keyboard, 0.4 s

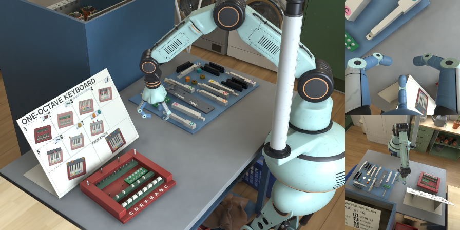R -49 1065 1467, 9 99 4, -26 7 -96, 48, tips 0 -32 133, 28 16 133, -28 16 132. Base. Camera 1140, 1 59 81, 100 -1 0

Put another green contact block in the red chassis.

> d7 w74 k3 q29 j1 x1
